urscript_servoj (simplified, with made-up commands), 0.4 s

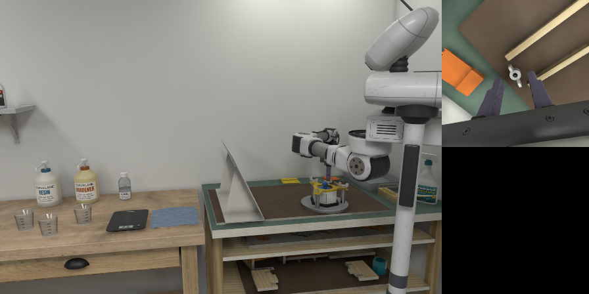R joints 31 91 93 69 -93 -88 66, 500 -573 876, 0 2 -100, -24 97 2, 39. Torso joints 629. Base. Camera 90 1214 1416, 50 -84 -21, -86 -51 -3
servoj([0.5441, 1.5919, 1.6304, 1.2078, -1.6148, -1.5403, 1.1448])
rq_move(164)
set_torso([0.629])
set_base([0.000, 0.000, 0.0000])

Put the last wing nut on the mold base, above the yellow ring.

servoj([0.5367, 1.5856, 1.6364, 1.2191, -1.6077, -1.5200, 1.1340])
rq_move(185)
set_base([0.000, 0.000, -0.0001])
